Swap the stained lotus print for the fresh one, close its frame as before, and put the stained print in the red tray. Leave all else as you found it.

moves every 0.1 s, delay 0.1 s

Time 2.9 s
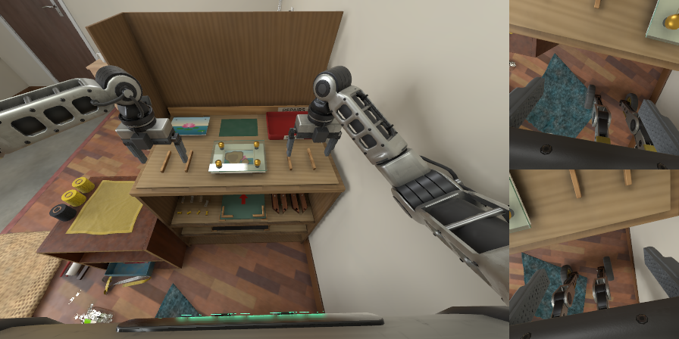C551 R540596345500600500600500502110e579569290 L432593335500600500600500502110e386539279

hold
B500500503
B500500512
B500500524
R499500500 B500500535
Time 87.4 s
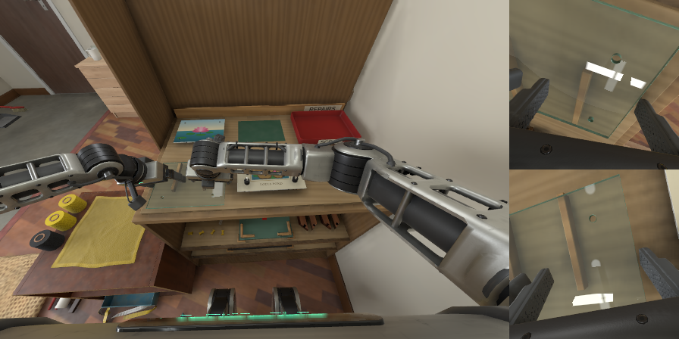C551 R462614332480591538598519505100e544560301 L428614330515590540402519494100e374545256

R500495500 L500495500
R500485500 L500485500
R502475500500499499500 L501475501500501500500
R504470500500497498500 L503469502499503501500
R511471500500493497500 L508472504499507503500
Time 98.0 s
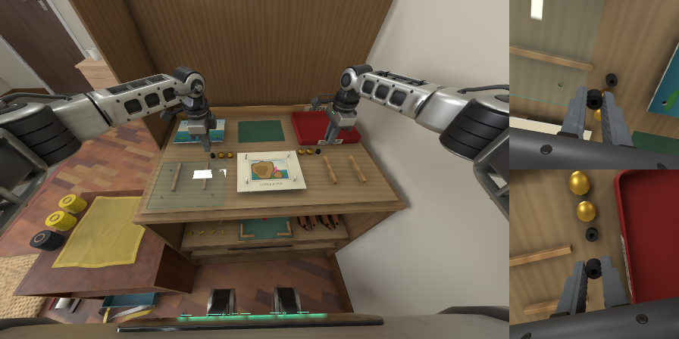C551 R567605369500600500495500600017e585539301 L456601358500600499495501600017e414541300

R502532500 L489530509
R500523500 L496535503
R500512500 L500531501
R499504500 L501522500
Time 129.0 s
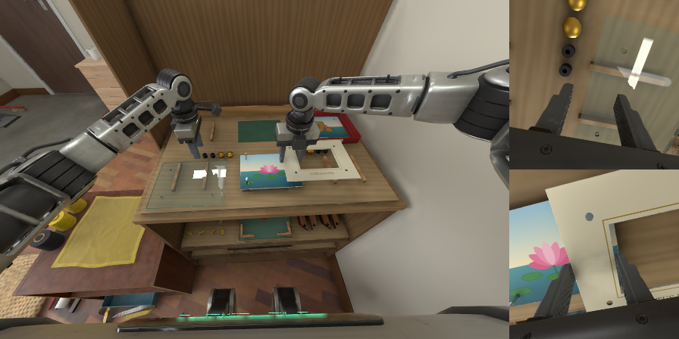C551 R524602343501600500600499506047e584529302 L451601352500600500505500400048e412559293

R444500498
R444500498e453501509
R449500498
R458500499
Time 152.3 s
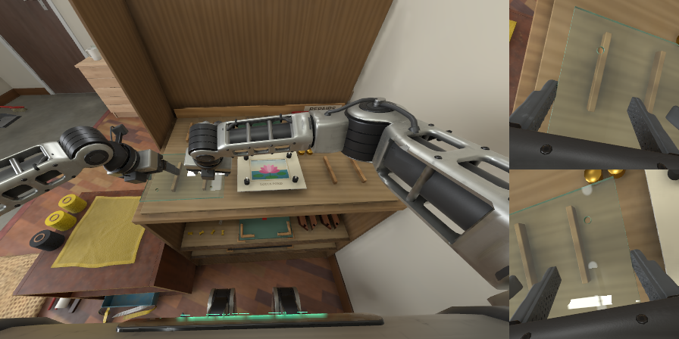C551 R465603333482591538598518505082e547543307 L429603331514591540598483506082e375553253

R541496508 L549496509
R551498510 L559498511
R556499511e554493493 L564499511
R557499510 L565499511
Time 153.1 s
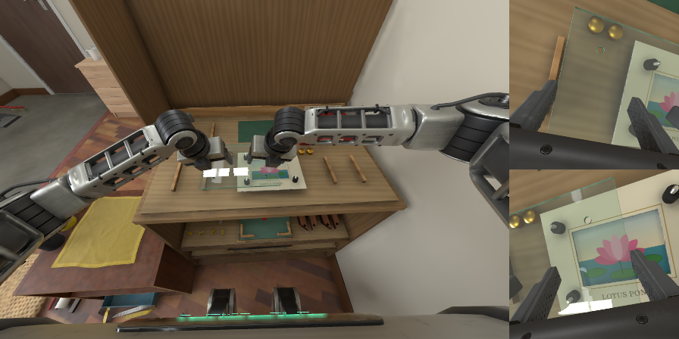C551 R508601341481591538598518505082e587539300 L472601339514591539598483506082e404569281

R542499508 L550499508
R528502505 L536501505
R513506502 L521505502
R502507500 L510506501
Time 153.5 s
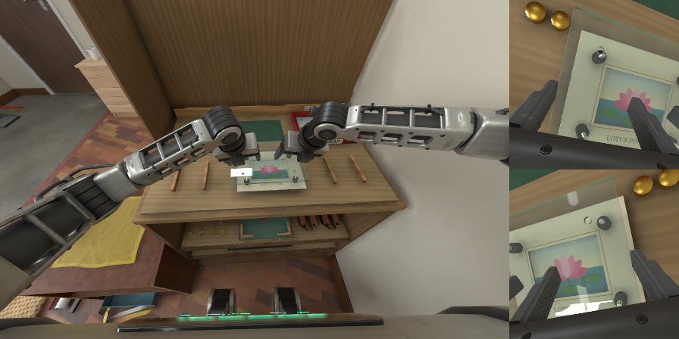C551 R528601344481591538598518505082e600537291 L491601342513591539598483506082e421570290

hold
hold
hold
R496501499500499501500 L504501499
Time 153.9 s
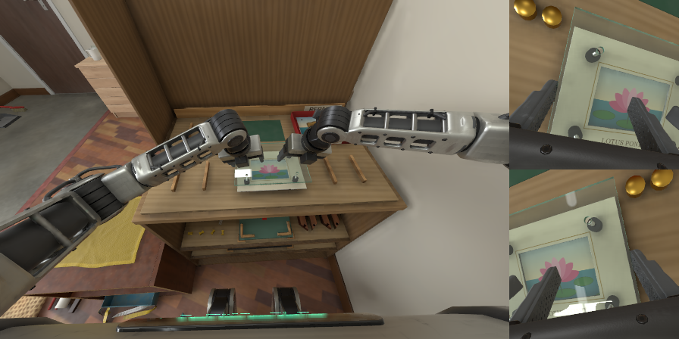C551 R529603345481591538598518505082e601538290 L493603343514591540598482506082e422571290

R495504499 L504504499
R495506499 L503506499
R495507499 L503507499
R496509499 L504509499
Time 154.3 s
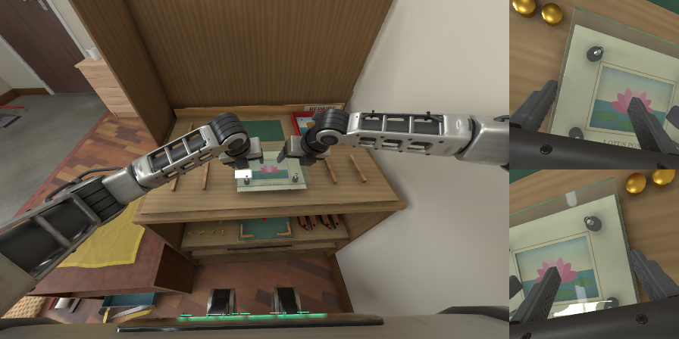C551 R529605345482591538598518505082e601539290 L492605342514591540598482506082e422571289

R496509499 L504509499
R496506499 L504505499
L504501500
hold
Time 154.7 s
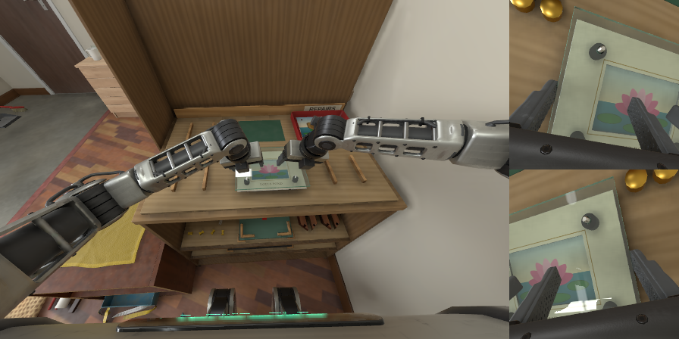C551 R529609345482591538598518505082e601540290 L493609342514591540598482506082e422573288

hold
R496499499500499501518 L504499499500501498518
hold
hold
hold
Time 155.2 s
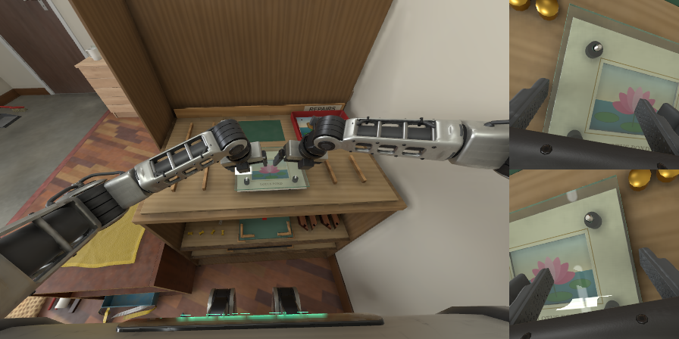C551 R528608344481591538598518506100e600541290 L494608342515591540598481505100e422573288

R500498500 L500498500
R500489500 L499489500
R500480501 L499479501500499500500
R503477503500495497500 L497477503498495499500
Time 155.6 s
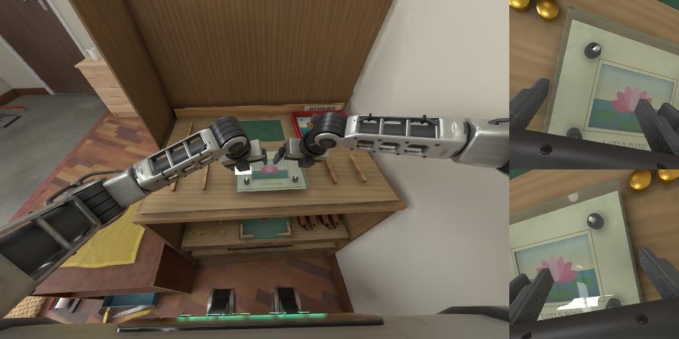C551 R528605344480591538598519506100e601540290 L493605342516590540598481506100e422572288

R507480507499488494500e501483502 L493480506495489497500
R513488513498477489500e497482505 L485488512490479494500
R518496519497467485500 L479495517487470492500
R521500522497461483500 L476500520485464492500
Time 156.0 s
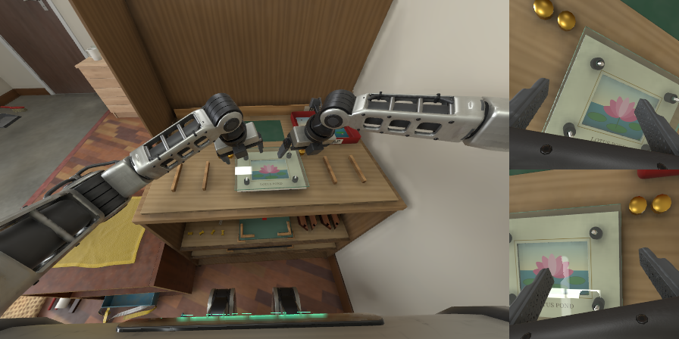C551 R532599348483593531595507530100e601534291 L489598346513593533593477530100e424570291

R523500523496458483500 L475501520485461493500e509494507
R524501523495456485500 L473501521485459495500
R524501524494455486500 L472501522486458497500
R524501524493455487500 L473501521486458498500
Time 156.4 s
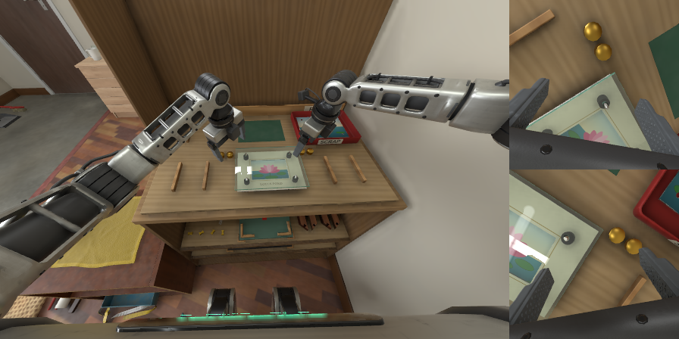C551 R542599358490598516560493580100e596531296 L478599355507598517557482580100e428567294

R523502524492456489500 L474502520488459500500
R520505521493462492500 L478505518490463502500
R515512514495472495500 L484511512493473502500
R510518508497483498500 L490517507496484502500
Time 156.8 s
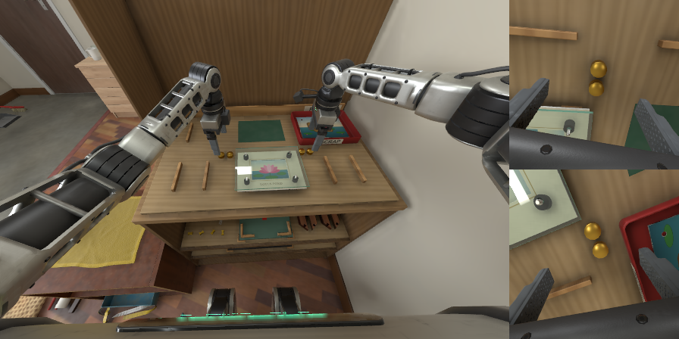C551 R551600367498600502505498600100e584532302 L468600363501600502504498600100e435561298

R505521504499493499500 L495521504
R501519502500498499500e493506501 L499519502
R500511501 L500511500
L500503500
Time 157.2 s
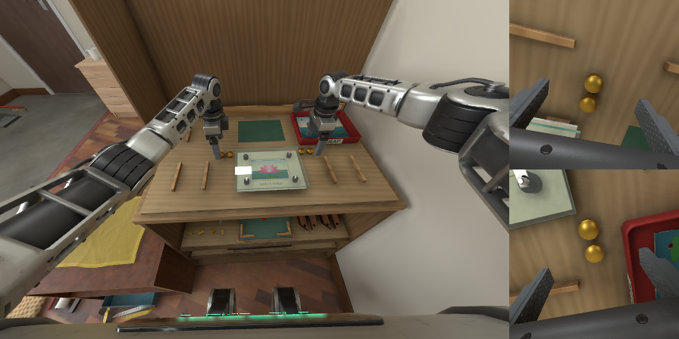C551 R553608369500600499494501600100e579537304 L466608364500600499495501600100e438561299

hold
hold
R500500500500500500460 L500500500500500500460
R500499500500500500460 L500500499500500500460
R500499500500500500460 L500500499500500500460
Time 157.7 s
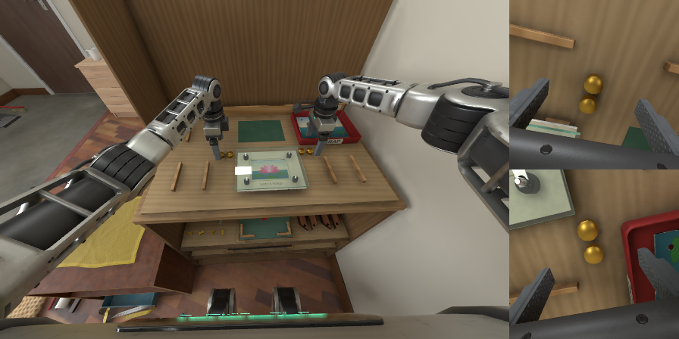C551 R553609369500600500494500600082e578537304 L466608364500600500495500600099e438561299

R500500500500500500481 L500500500500500500472
hold
hold
R500502500 L500503500
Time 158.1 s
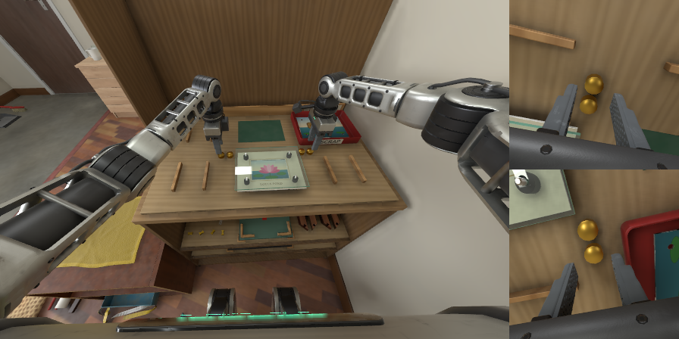C551 R553608369500600500494500600041e578537304 L466608364500600500495500600040e438561299

R500509499 L500509500
R500515499 L500515500
R500520500 L500520500
R500519501 L500520500
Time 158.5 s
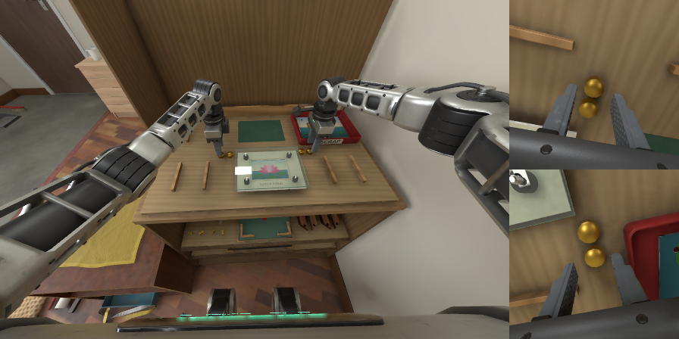C551 R553612369500600499494501600041e578539304 L466612364500600500495500600040e438562298

R500516500 L500516500
R500510500 L501510500
hold
L500501500
